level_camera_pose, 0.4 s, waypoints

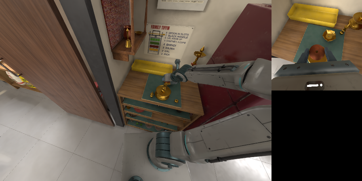R 240 466 505, -4 77 64, 100 0 7, 55. Base. Camera 671, 0 76 65, 100 0 0
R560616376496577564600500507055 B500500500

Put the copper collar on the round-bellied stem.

R560618376496577564600500507045
